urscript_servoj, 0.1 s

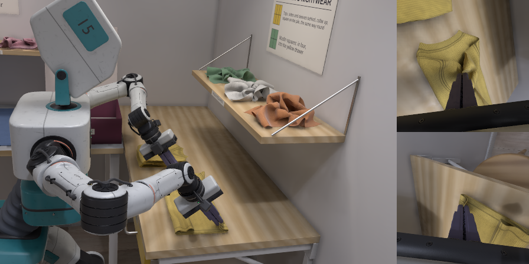R joints 119 68 -123 123 -108 46 -32, 518 -234 834, 58 27 -77, -80 1 -60, 2. L joints 101 32 -97 129 -122 76 -5, 460 37 844, 58 -21 -79, 75 -23 62, 2. Torso joints 208. Base. Camera 143 -1171 1504, 27 89 -36, 96 -26 9
servoj([2.0711, 1.1908, -2.1403, 2.1538, -1.8877, 0.7991, -0.5537]) # right
rq_move(251) # right
servoj([1.7627, 0.5644, -1.6993, 2.2455, -2.1232, 1.3187, -0.0865]) # left
rq_move(252) # left
set_torso([0.208])
set_base([0.000, 0.000, 0.0000])

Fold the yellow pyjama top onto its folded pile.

servoj([2.0649, 1.1969, -2.1437, 2.1749, -1.9364, 0.8020, -0.5232]) # right
servoj([1.7540, 0.5441, -1.7179, 2.2523, -2.1504, 1.3375, -0.0776]) # left
rq_move(250) # left
